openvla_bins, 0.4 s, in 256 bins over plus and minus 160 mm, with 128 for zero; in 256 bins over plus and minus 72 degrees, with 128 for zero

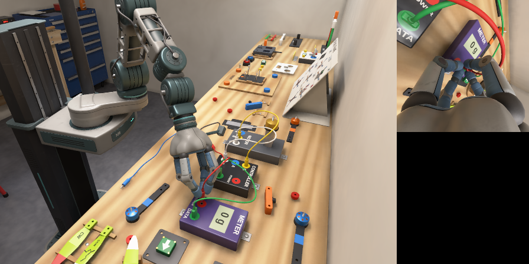R 6 147 671, 23 97 -2, -42 8 -90, 12, tips 0 -12 155, 16 0 157, 0 20 157, -9 0 154. Base. Camera 570, 1 -84 -55

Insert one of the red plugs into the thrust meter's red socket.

127 130 130 130 131 128 0 128 128 128 128 128 128 128 128 128 128 128 128 128 128 128
